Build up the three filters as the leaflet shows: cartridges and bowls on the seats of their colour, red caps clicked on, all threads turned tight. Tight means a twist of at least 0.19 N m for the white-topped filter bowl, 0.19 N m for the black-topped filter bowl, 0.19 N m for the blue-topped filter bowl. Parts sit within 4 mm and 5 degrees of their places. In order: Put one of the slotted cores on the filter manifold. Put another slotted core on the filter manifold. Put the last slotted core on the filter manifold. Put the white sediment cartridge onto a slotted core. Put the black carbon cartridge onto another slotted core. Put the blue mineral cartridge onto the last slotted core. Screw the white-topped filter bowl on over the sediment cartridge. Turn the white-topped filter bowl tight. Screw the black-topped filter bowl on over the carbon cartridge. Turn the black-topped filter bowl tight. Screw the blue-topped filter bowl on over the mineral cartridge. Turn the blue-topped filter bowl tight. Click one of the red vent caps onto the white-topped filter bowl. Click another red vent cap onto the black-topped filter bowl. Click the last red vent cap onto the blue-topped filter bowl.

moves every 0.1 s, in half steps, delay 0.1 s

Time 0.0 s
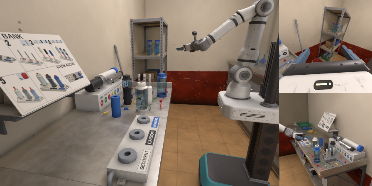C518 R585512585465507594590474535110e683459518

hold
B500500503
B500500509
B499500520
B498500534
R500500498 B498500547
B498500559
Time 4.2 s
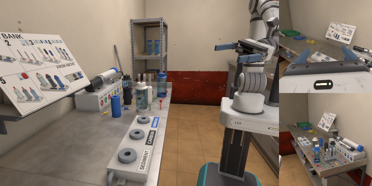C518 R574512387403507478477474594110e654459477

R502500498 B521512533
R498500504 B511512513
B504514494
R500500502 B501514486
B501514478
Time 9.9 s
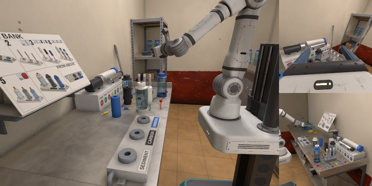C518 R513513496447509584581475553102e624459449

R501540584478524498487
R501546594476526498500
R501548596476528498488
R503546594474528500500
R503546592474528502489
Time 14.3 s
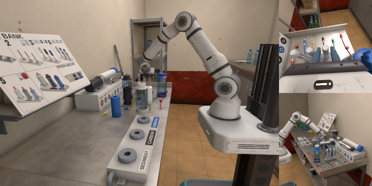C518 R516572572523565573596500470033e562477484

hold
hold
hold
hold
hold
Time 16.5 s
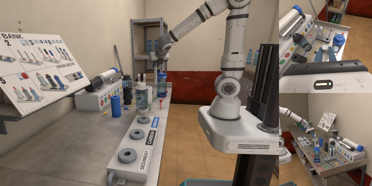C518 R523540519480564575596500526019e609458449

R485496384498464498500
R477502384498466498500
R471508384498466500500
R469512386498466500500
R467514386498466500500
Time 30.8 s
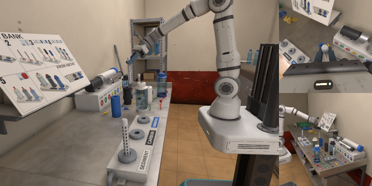C518 R480530481433565464453500588019e595459457

R507522386500476500500
R511528388500478500500
R515532390500478500500
R517536392498476500500
R519540392498476500500
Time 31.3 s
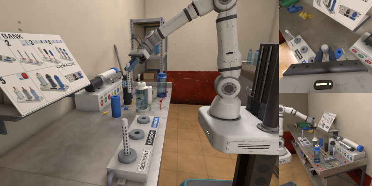C518 R482536451442565451435500576019e596459453

R519542394500478500500
R519540394500478500500
R519538394500478500500
R519540394500478500500
R519540394500478500500
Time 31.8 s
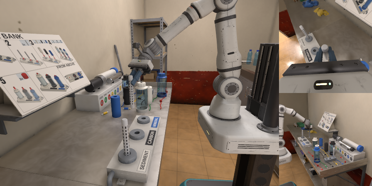C518 R487546422454565439421500561019e593459450

R519538400498478500500
R517534410498480500500
R514526432500484500500
R508516454500490500500
R504506478
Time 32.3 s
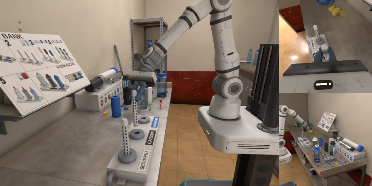C518 R491555398464564432411500546019e585461445

hold
hold
hold
hold
R502510502
R504520502
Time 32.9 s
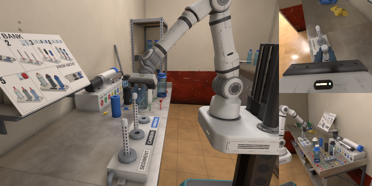C518 R492557394466564431410500544019e584461445

R502526502
R500526500
R500528500
R502530500
R502528500
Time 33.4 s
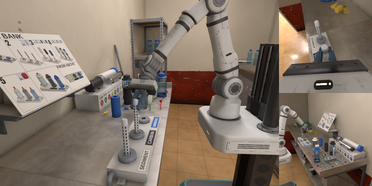C518 R492564394466564431410500544019e580462444

R500522500
R500512500
hold
hold
R500502500502500498515
hold
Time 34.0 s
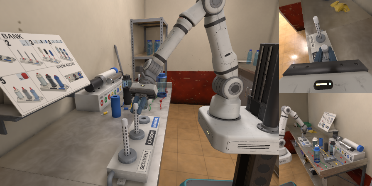C518 R492568394466564431410500544019e576463444

hold
hold
hold
hold
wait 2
R508484516
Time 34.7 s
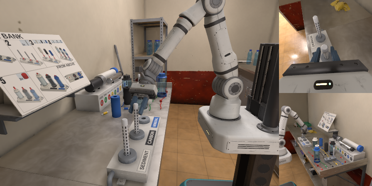C518 R492568394467565431410500544034e576463444

R516468536
R518458562498504500500
R515456580500510500500
R507462598500518500500
R501468608500524500500
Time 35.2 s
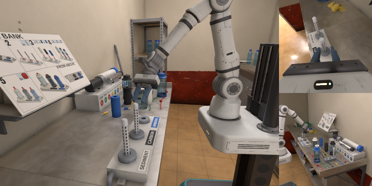C518 R496559409463564433412500548034e586460448

R497474614500526500500
R495474614500526500500
R497476614500528500500
R497480616502528500500
R497484618502526500500
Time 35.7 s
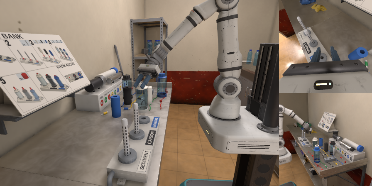C518 R496552439448564443426500568034e597459452

R495484618502526500500
R495486618500528500500
R497490618500528500500
R497492620500528500500
R495494622502528500500
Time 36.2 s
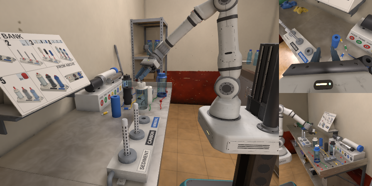C518 R495549470436564457445500583034e598459455

R497498620502526500500
R497500620500526500500
R497502622500528500500
R497504622502528500500
R499506620502528500500
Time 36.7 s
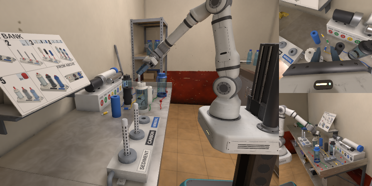C518 R495548502428564474466501594034e594460462

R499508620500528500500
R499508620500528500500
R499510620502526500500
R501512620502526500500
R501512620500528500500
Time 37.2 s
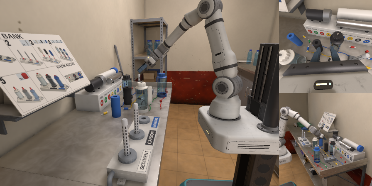C518 R495550534424564492490500599034e589463474

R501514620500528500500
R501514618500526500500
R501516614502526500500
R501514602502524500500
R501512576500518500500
